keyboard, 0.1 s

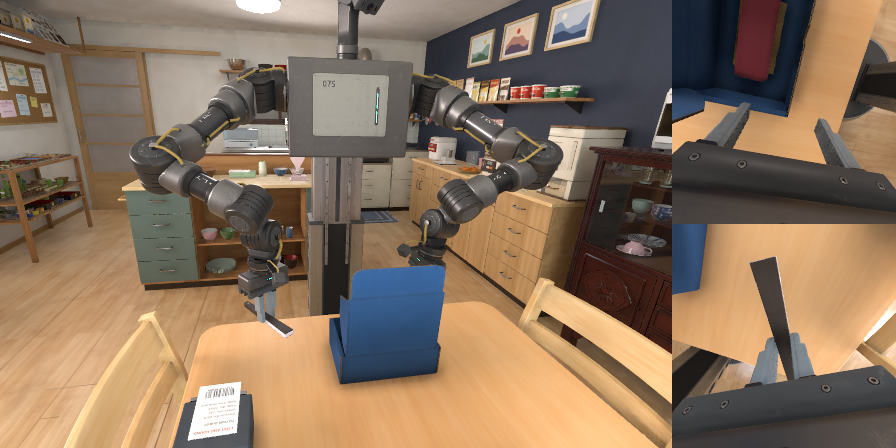R -160 471 716, 1 100 0, -68 0 -73, 17. L 220 459 788, -20 98 -4, -17 0 99, 84. Base. Camera 1290, 1 31 95, 100 -2 0

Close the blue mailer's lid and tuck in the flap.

R> d15 r3 w2 q4 x16 L> d17 f1 s5 j3
